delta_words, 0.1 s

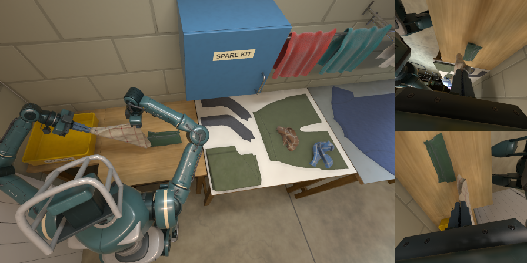R -274 751 454, -18 98 -1, 10 1 -99, 2. L -517 756 426, 66 75 6, -9 1 100, 2. Base. Camera 1080, 2 87 49, 100 -2 0

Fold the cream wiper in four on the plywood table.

R right 0 tipaway 0 close 2 L right 0 tipaway 0 close 2 B500500500
